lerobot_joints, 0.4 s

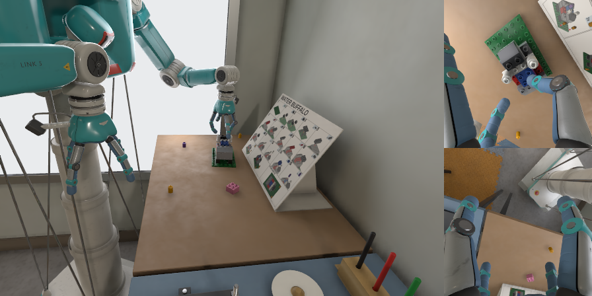R joints 46 53 -71 134 58 -89 -3, 272 -201 203, 0 1 -100, 0 100 1, 126, tips 0 -73 123, 72 0 123, 0 72 123, -72 0 123. L joints 15 33 -19 99 38 -102 -125, 395 324 125, -2 -2 -100, 88 48 -3, 38, tips 0 25 123, 98 0 107, 0 -26 123, -97 0 108. Torso joints 617. Base. Camera 624 -567 478, -22 88 -42, 96 27 6
{"right_j1.pos": 45.8, "right_j2.pos": 53.4, "right_j3.pos": -71.0, "right_j4.pos": 134.2, "right_j5.pos": 58.5, "right_j6.pos": -88.6, "right_j7.pos": -2.6, "right_grip.pos": 100, "right_thumb_x.pos": 0.0, "right_thumb_y.pos": -72.6, "right_thumb_z.pos": 123.2, "right_index_x.pos": 72.4, "right_index_y.pos": 0.0, "right_index_z.pos": 123.3, "right_middle_x.pos": 0.0, "right_middle_y.pos": 72.4, "right_middle_z.pos": 123.3, "right_ring_x.pos": -72.4, "right_ring_y.pos": 0.0, "right_ring_z.pos": 123.3, "left_j1.pos": 15.4, "left_j2.pos": 32.9, "left_j3.pos": -19.0, "left_j4.pos": 99.4, "left_j5.pos": 38.2, "left_j6.pos": -101.9, "left_j7.pos": -124.8, "left_grip.pos": 30, "left_thumb_x.pos": 0.0, "left_thumb_y.pos": 25.4, "left_thumb_z.pos": 122.8, "left_index_x.pos": 97.6, "left_index_y.pos": 0.0, "left_index_z.pos": 107.3, "left_middle_x.pos": 0.0, "left_middle_y.pos": -26.0, "left_middle_z.pos": 123.2, "left_ring_x.pos": -96.8, "left_ring_y.pos": 0.0, "left_ring_z.pos": 107.6, "t1.pos": 616.6, "forward.pos": 0.0, "left.pos": 0.0, "turn_left.pos": 0.0}

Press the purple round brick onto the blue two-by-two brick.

{"right_j1.pos": 45.8, "right_j2.pos": 53.3, "right_j3.pos": -71.0, "right_j4.pos": 134.2, "right_j5.pos": 58.5, "right_j6.pos": -88.6, "right_j7.pos": -2.6, "right_grip.pos": 100, "right_thumb_x.pos": 0.0, "right_thumb_y.pos": -72.5, "right_thumb_z.pos": 123.2, "right_index_x.pos": 72.3, "right_index_y.pos": 0.0, "right_index_z.pos": 123.3, "right_middle_x.pos": 0.0, "right_middle_y.pos": 72.3, "right_middle_z.pos": 123.3, "right_ring_x.pos": -72.3, "right_ring_y.pos": 0.0, "right_ring_z.pos": 123.3, "left_j1.pos": 4.6, "left_j2.pos": 33.4, "left_j3.pos": -13.5, "left_j4.pos": 111.6, "left_j5.pos": 36.5, "left_j6.pos": -104.6, "left_j7.pos": -100.1, "left_grip.pos": 31, "left_thumb_x.pos": 0.0, "left_thumb_y.pos": 26.0, "left_thumb_z.pos": 123.4, "left_index_x.pos": 96.4, "left_index_y.pos": 0.0, "left_index_z.pos": 108.5, "left_middle_x.pos": 0.0, "left_middle_y.pos": -26.1, "left_middle_z.pos": 123.5, "left_ring_x.pos": -96.6, "left_ring_y.pos": 0.0, "left_ring_z.pos": 107.7, "t1.pos": 616.6, "forward.pos": 0.0, "left.pos": 0.0, "turn_left.pos": 0.0}
